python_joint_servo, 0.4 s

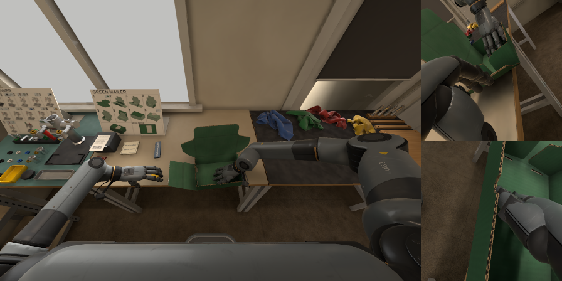R joints 59 51 -98 89 -102 34 160, 413 -117 828, -8 -33 -94, 28 90 -34, 28, tips 58 103 74, 33 144 96, 6 153 101, -22 144 97. L joints -15 48 -2 104 100 -68 -81, 385 297 887, 7 -28 -96, -25 92 -29, 96, tips 17 13 122, 29 -106 123, 6 -107 125, -18 -107 121. Torso joints 800. Base. Head 0 52. Camera 124 0 1548, 62 0 -79, 0 -100 0
right.servo_j([1.023, 0.896, -1.704, 1.559, -1.773, 0.596, 2.786])
right.gripper.move(0.028)
right.move_thumb(0.058, 0.103, 0.074)
right.move_index(0.033, 0.144, 0.096)
right.move_middle(0.006, 0.153, 0.101)
right.move_ring(-0.022, 0.144, 0.097)
left.servo_j([-0.270, 0.839, -0.035, 1.824, 1.737, -1.190, -1.421])
left.gripper.move(0.096)
left.move_thumb(0.017, 0.013, 0.122)
left.move_index(0.029, -0.106, 0.123)
left.move_middle(0.006, -0.107, 0.125)
left.move_ring(-0.018, -0.107, 0.121)
torso.move(0.800)
base.move(0.000, 0.000, 0.000)
head.move(-0.001, 0.908)

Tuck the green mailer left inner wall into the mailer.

right.servo_j([1.034, 0.855, -1.721, 1.519, -1.771, 0.660, 2.790])
right.gripper.move(0.013)
right.move_index(0.033, 0.145, 0.094)
right.move_middle(0.006, 0.140, 0.113)
left.servo_j([-0.162, 0.761, -0.128, 1.652, 1.697, -1.178, -1.506])
left.move_thumb(0.018, 0.013, 0.122)
left.move_index(0.029, -0.106, 0.124)
left.move_middle(0.006, -0.108, 0.125)
head.move(-0.002, 0.908)
